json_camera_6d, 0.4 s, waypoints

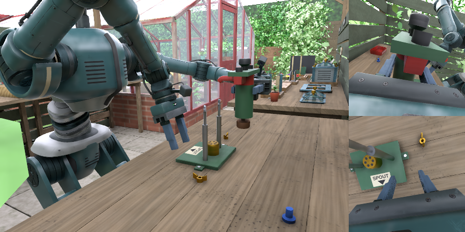R 15 74 723, 31 95 6, -51 22 -83, 57. L 212 -79 761, -52 22 -82, -85 -9 52, 54. Base. Camera 1118, -4 -97 -24
{"right": {"position": [0.015, 0.074, 0.723], "rotation": [0.802, -0.231, -0.551, -0.508, 0.221, -0.833], "gripper": 0.057}, "left": {"position": [0.212, -0.079, 0.761], "rotation": [-0.040, -0.972, -0.231, -0.851, -0.088, 0.517], "gripper": 0.054}, "base": [0.000, 0.000, 0.000]}

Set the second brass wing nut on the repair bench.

{"right": {"position": [0.066, 0.053, 0.787], "rotation": [0.730, -0.398, -0.556, -0.507, 0.231, -0.831], "gripper": 0.057}, "left": {"position": [0.229, -0.085, 0.771], "rotation": [-0.036, -0.974, -0.223, -0.853, -0.086, 0.515], "gripper": 0.044}, "base": [0.000, 0.000, 0.000]}
